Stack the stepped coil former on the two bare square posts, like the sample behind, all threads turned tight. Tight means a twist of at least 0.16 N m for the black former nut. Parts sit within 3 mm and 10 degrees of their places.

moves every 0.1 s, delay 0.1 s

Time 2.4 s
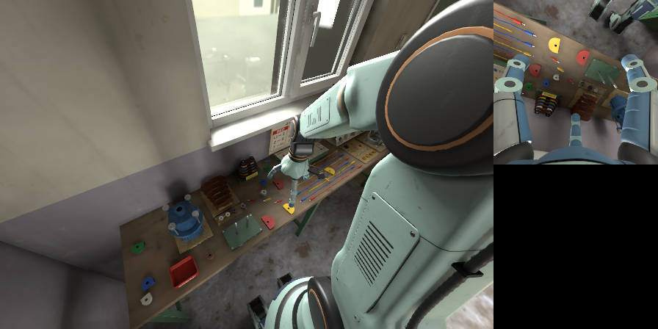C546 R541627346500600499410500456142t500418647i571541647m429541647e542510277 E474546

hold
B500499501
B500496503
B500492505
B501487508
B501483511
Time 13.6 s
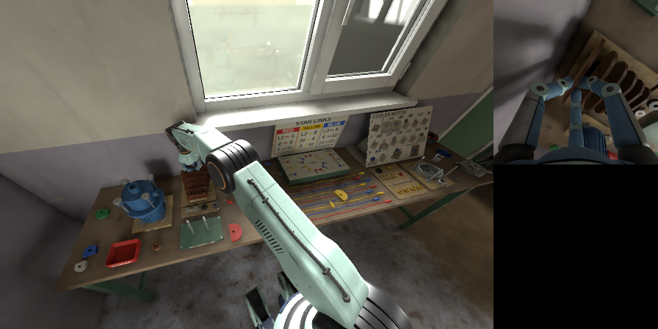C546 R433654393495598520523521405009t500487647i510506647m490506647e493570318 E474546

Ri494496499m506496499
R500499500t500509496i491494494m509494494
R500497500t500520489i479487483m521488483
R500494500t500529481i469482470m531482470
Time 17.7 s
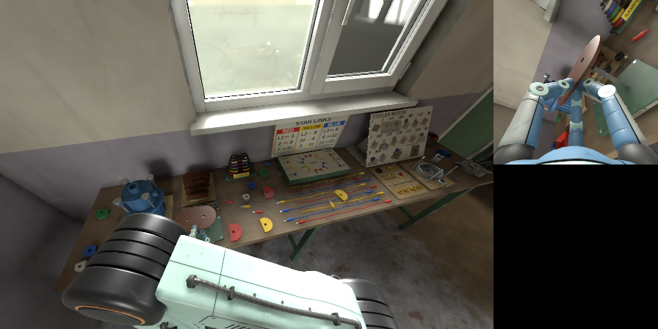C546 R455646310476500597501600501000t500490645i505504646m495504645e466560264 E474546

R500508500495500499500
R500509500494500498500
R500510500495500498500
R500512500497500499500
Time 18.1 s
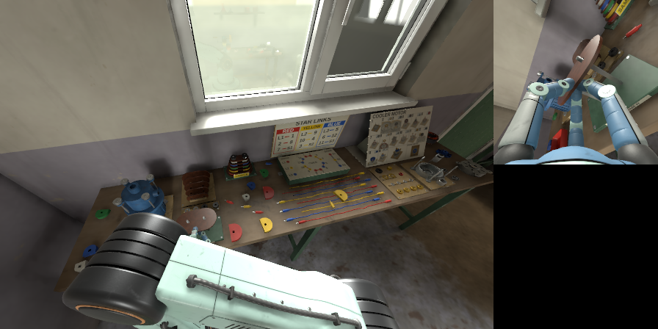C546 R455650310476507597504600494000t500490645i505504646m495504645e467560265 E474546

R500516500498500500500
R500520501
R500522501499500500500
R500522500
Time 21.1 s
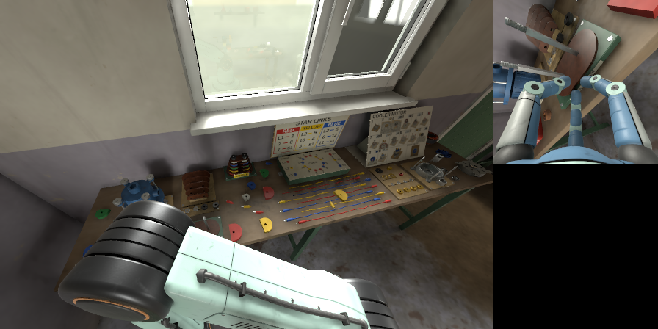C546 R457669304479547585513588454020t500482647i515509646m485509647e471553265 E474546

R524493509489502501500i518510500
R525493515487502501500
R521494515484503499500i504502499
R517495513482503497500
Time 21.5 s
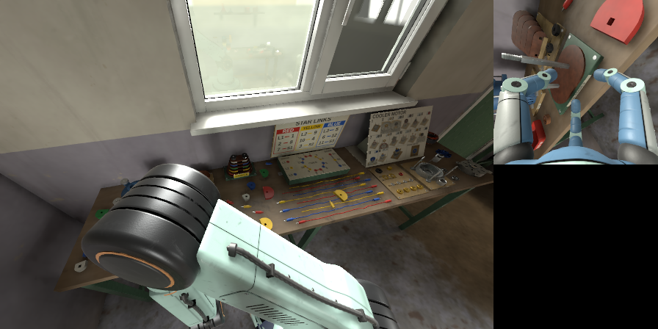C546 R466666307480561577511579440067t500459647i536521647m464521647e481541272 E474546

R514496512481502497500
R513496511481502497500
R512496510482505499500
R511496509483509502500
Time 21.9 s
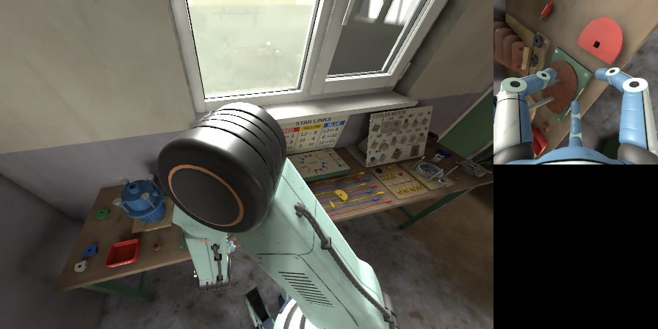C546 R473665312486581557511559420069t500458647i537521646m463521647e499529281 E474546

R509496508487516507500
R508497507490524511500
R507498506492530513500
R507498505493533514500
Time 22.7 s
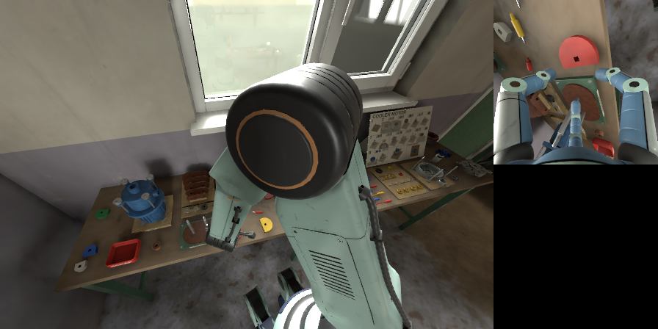C546 R481663317491592539435524428069t500458647i537521646m463521647e513522285 E474546

R506498506490535510500
R506498506488534507500
R506499505487531505500
R506500505487528504500
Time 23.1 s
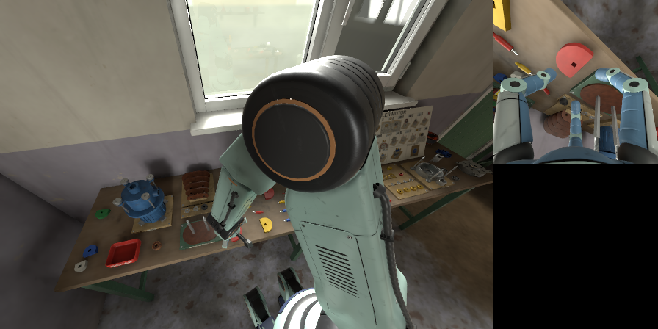C546 R483662319495596529405504470069t500458647i537521646m463521647e516521286 E474546

R506501505487527503500
R508505506486529502500
R508508506487529502500
R506508505490521501500
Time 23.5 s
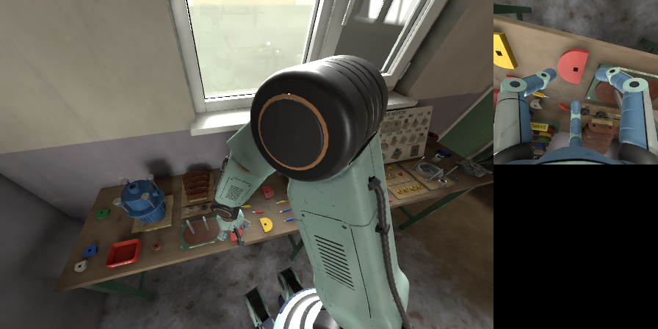C546 R487663321499599511401498513069t500458647i537521646m463521647e518522290 E474546

R504507503493513500500
R502505501497506500500
R501503500
R500501500
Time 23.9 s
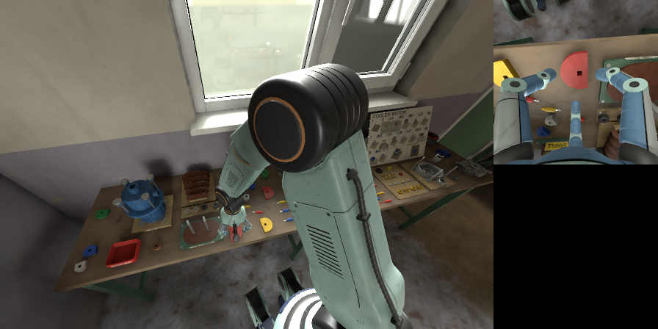C546 R488666322500600500406500535069t500458647i537521646m463521647e517525294 E474546

hold
hold
R500501500
R501505499
R501510499
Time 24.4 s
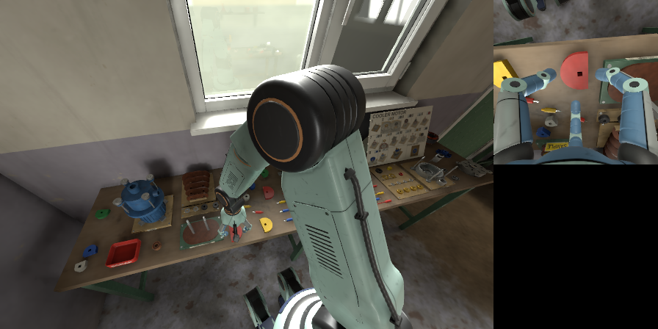C546 R489666322500600500406500535069t500458647i537521646m463521647e517525295 E474546

R501514499
R501515499t500505500i496498500m505497500
R501511499
R501507500t500505500i496498500
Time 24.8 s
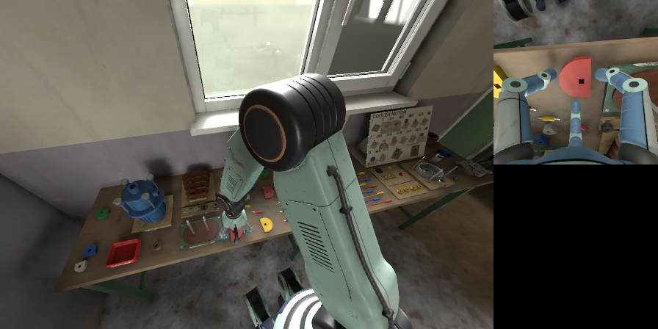C546 R489672322500600500406500535065t500460647i535520647m465520647e514528298 E474546

Rt500505500i496497500m505497500
R500501500t500505500i496497500m505497500
Rt500506500i496497500m505497500
Rt500501500i499499500m502499500
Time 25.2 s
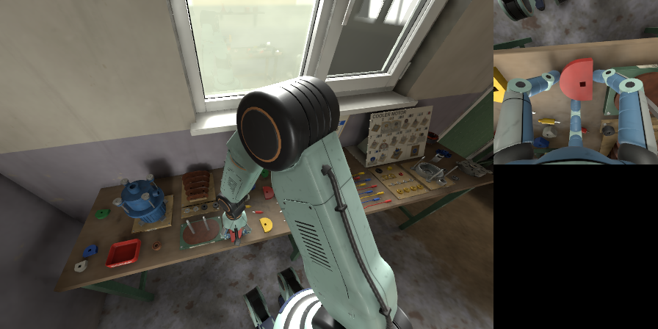C546 R489673322500600500406500535055t500465647i532518647m470517647e514530299 E474546

Rt500507498i492495498m509495497
Rt500513495i484491494m516491493
Rt500517494i479488492m521488491
Rm519489492
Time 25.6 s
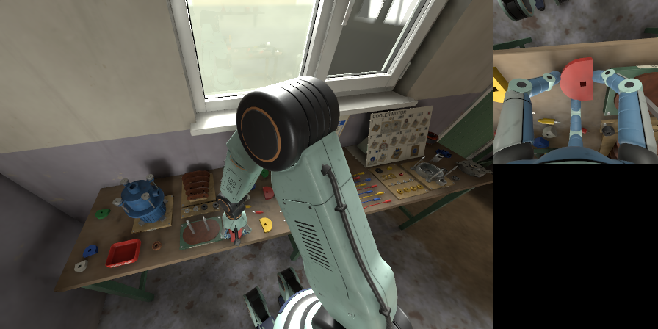C546 R489673322500600500406500535052t500467646i531518646m472517646e514530299 E474546

R500499500t500515495m518489493
R500496500
R499492500
R494485500
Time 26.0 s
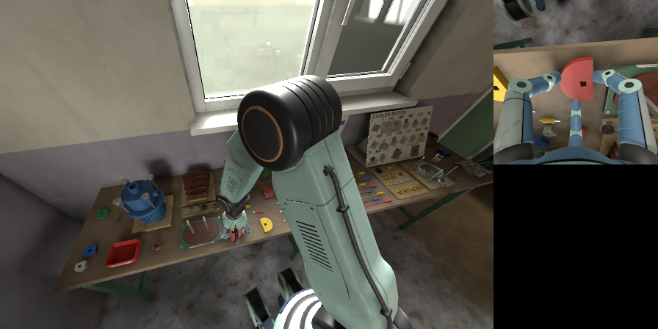C546 R489672322500600500406500535051t500467646i530518646m473516646e514529298 E474546

R488477501
R481469502
R476463502
R474460502i481487492m517489493
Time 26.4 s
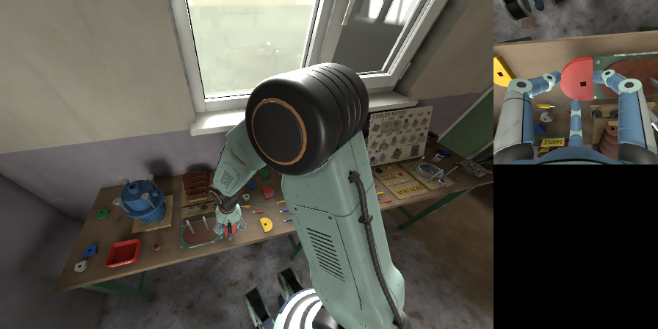C546 R483661322500600501406500535051t500467646i530518646m473516646e517524293 E474546

R473458502500501500500
R473460503
R473463503
R475475502
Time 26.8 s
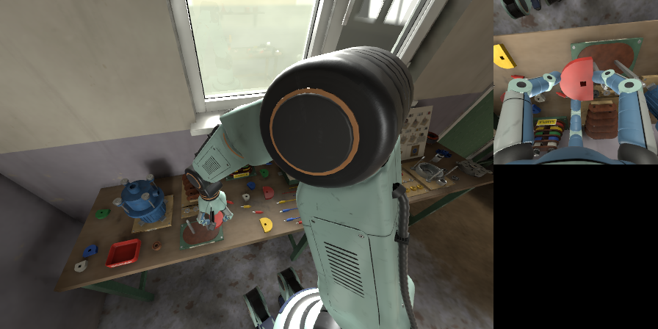C546 R471643324500600501407500536051t500467646i530518646m473516646e520519285 E474546

R478487502
R484498502
R491504501
R496505500
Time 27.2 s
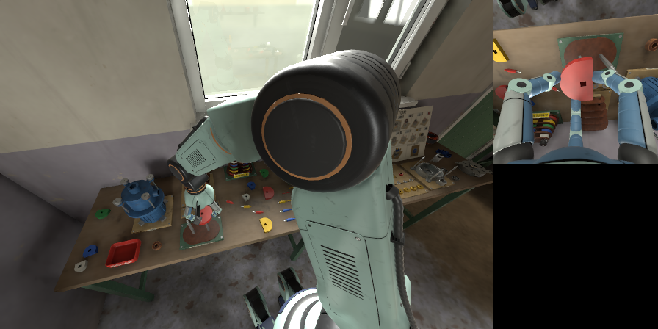C546 R463638324500600501407500536051t500467646i530518646m473516646e518520285 E474546

R499503501500501501500
Ri482486492
R500500500
hold
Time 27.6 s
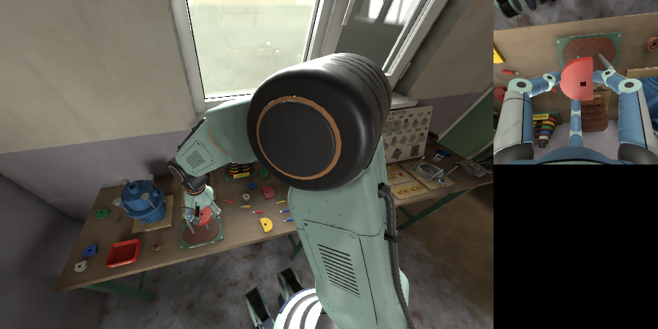C546 R462640325500600501407499537051t500467646i530518646m473516646e517520285 E474546

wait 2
R501502500499501499500
R502503500499502499500
R502504501499502499500
R501505500
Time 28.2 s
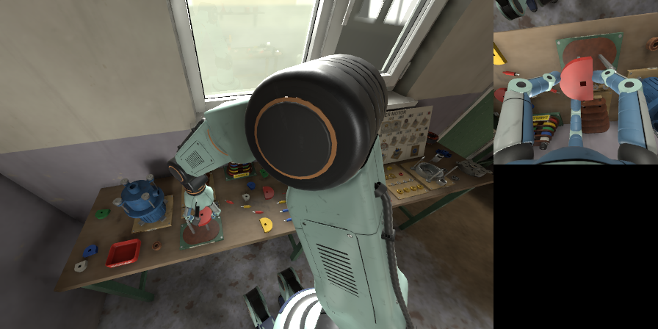C546 R462640324500600500407500538051t500467646i530517646m473516646e517521286 E474546

R500506500500501500500
R500506500
R501508500
R500510500
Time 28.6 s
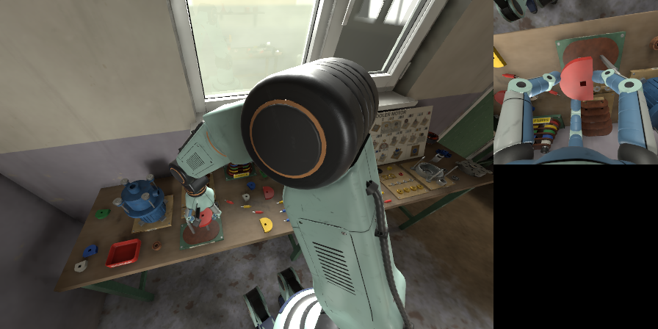C546 R463643324501600499408501539051t500467646i530517646m473516646e516522287 E474546

R500512500
R500514500
R500519500
R500524501
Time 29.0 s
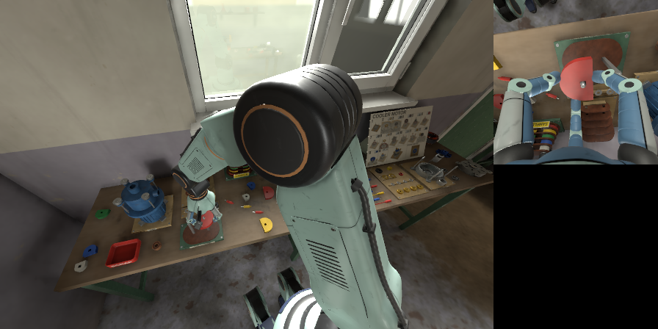C546 R463648324501600499408501539051t500467646i530517646m473516646e513524289 E474546

R500528501
R500530500
R500528500
R500524500
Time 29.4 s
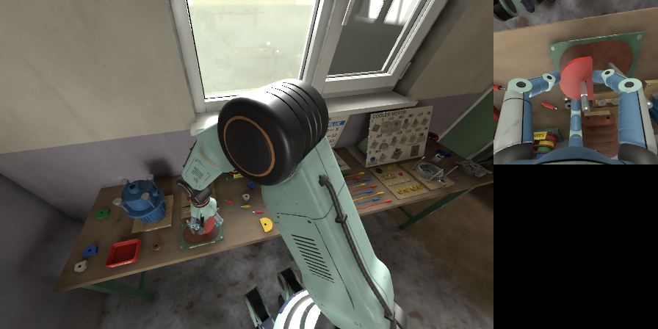C546 R463660325501600499408501539051t500467646i530517646m473516646e508529293 E474546

R500516500
R500508500
R500503500i482486492m516489494
hold
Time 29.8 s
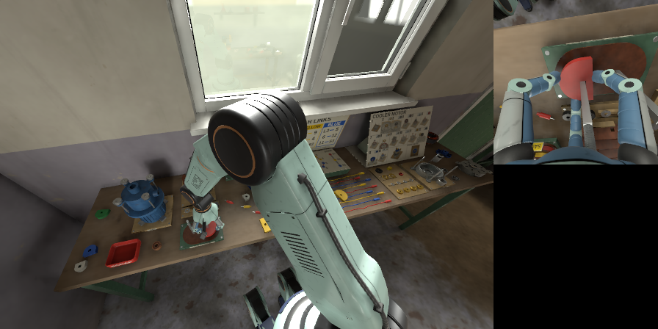C546 R463667325501600499408501539051t500467646i530517646m473516646e504533296 E474546

hold
Rt500512496i486489495m512492496
Rt500504499i495496499m504497499
Rt500499500i501501500m499501500
Rt500497500i503502500m497502500
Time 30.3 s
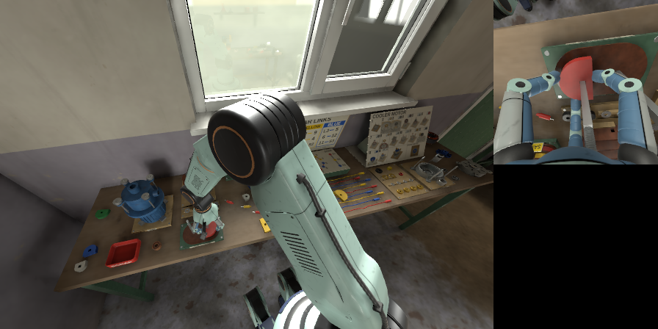C546 R463668325501600499408501539052t500465646i531517646m472516646e504533296 E474546

Rt500496500i504503500m496503500
Rt500495500i505503500m493504500
Ri502502500m495503500
hold
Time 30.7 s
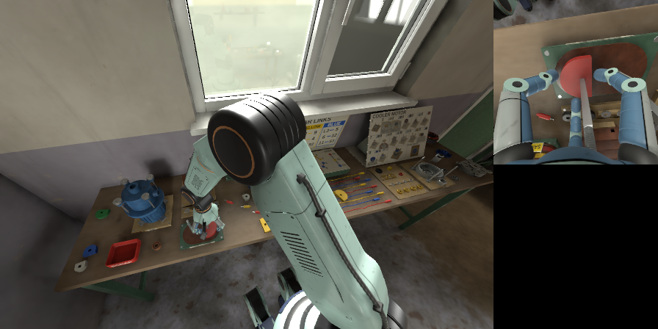C546 R463668325501600499408501539063t500461647i536520646m467519647e504533296 E474546

Ri499500500
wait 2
R500492500
R500482500
R500468500
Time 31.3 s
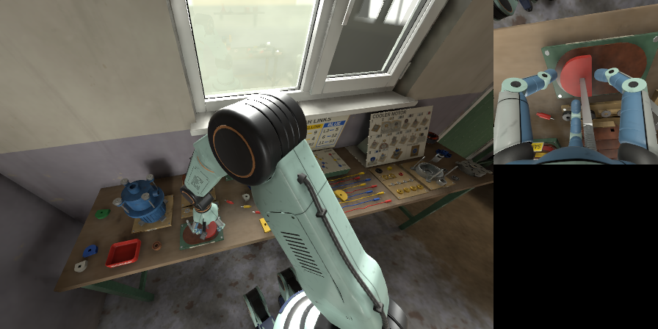C546 R463666325501600499408501539065t500459647i535520646m465520647e505533296 E474546

R501457500t500496500i503502500m496502500
R505454502500501500500
R510457506499504500500
R520467514499508500500i502501500
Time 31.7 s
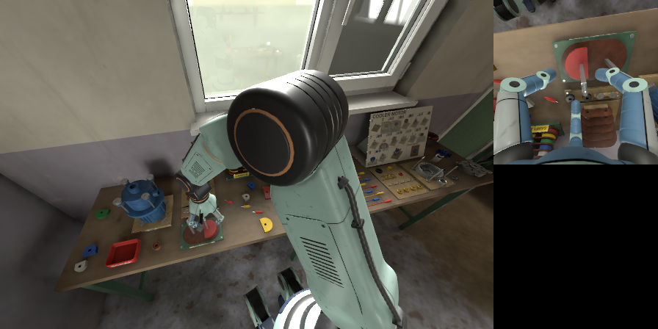C546 R464649325500600500408501540070t500457647i537522646m463522647e513524289 E474546

R531479521500511499500
R538494526500513499500
R541505529501515500500
R543513529501515500500
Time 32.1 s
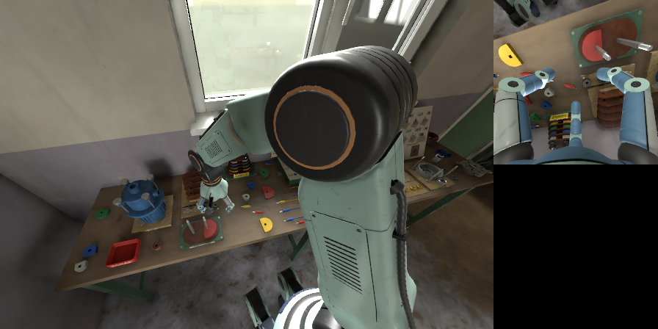C546 R476640333500600499416501554073t500456647i538522646m462522646e522519287 E474546

R543515529500515499500
R542516529500516499500
R542516530501516500500
R543516530501515500500
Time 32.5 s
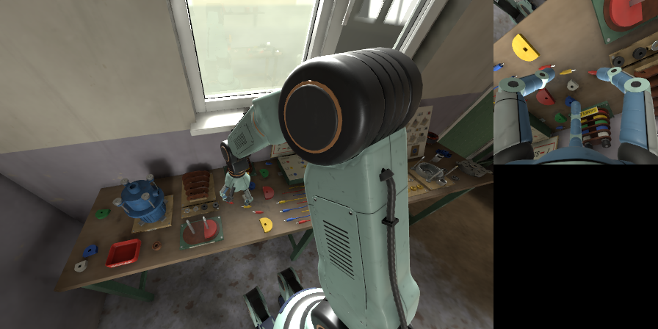C546 R494646346500600499431501572073t500456647i539522646m462522646e526521294 E474546

R543516529501515499500
R542518528501516499500
R540520528501515500500
R537524526501514500500
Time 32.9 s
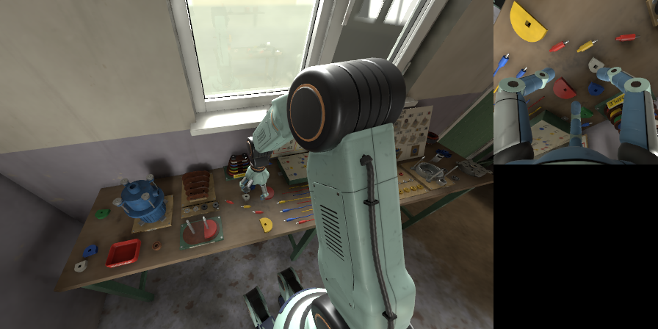C546 R513653359500600499450500587073t500456647i539522646m462522646e531526303 E474546

R532525522501513499500
R523521516501510499500
R514515510501506500500
R506508504500503500500
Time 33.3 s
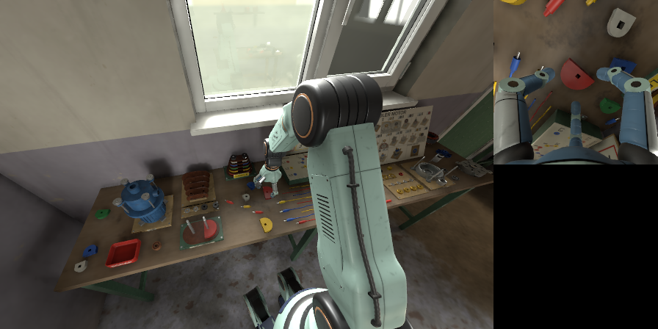C546 R527663369500600500467500594073t500456647i539522646m462522646e535533313 E474546

R502504501
hold
hold
hold
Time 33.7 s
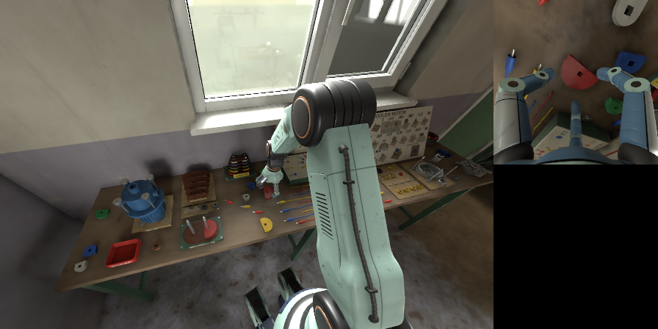C546 R529666370500600500470500595073t500456647i539522646m462522646e535535315 E474546

R500505499
R500511499
R500516499
R501517499t500505500i496497500m504497500
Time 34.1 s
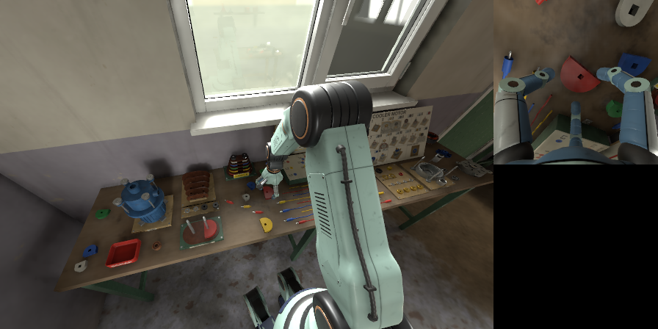C546 R529669370500600500470500595073t500456647i539522646m462522646e535536316 E474546

R501513499
R500508499t500505500
Rt500505500i496498500m504498500
Rt500505500i496498500m504498500
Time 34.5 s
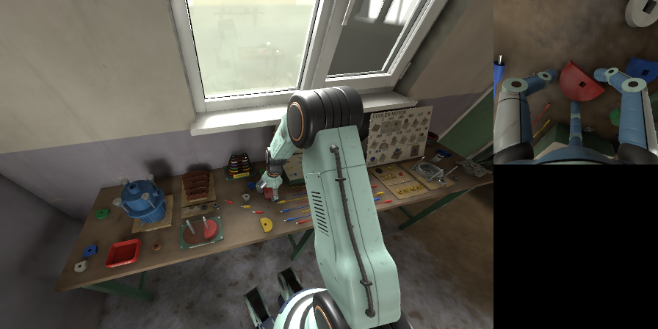C546 R529674369500600500470500595064t500460647i535520646m465520646e535539319 E474546

Rt500505500i496498500m504498500
Rt500505500i496498500m504498500
Rt500505500i496498500m504498500
Rt500502500i496498500m501500500
Rt500505498i493496498m507496498
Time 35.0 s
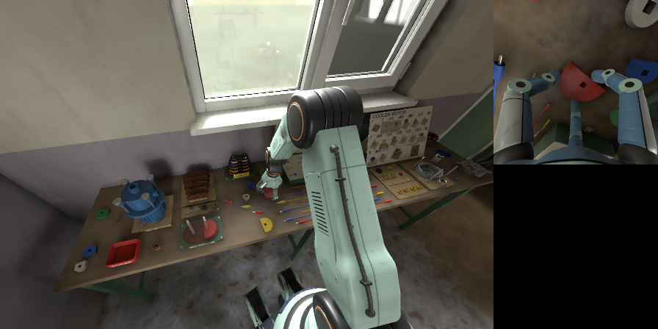C546 R529674369500600500470500595055t500466647i531518647m469518647e534539319 E474546

Rt500511496i486492495m514492495
Rt500516494i480489492m521488492
R500497500t500515495
R499493499500498500500
R493487496501493500500m519490493
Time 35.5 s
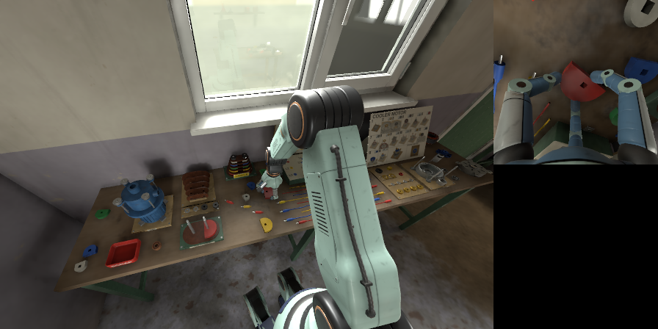C546 R529673369500600500469500595051t500468646i530517646m471516646e535539319 E474546

R486483492500486500500t500512496
R478482487500476499500m520492493
R471483483500468499500
R467483480500465500500
